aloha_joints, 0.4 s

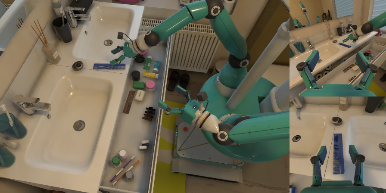R joints -16 36 90 89 -17 79, 711 -84 1006, 83 13 -55, 16 -99 0, 62. L joints 17 -23 140 95 47 37, 417 192 1159, 83 -56 -7, -56 -80 -22, 96. Torso joints 465. Camera 441 586 1792, 8 -51 -86, -99 -16 0
[0.305, -0.399, 2.448, 1.663, 0.815, 0.638, 1.00, -0.274, 0.623, 1.577, 1.547, -0.288, 1.380, 0.65, 0.465]

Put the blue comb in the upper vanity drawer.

[0.304, -0.398, 2.448, 1.663, 0.814, 0.638, 1.00, -0.265, 0.651, 1.564, 1.492, -0.282, 1.433, 0.61, 0.465]
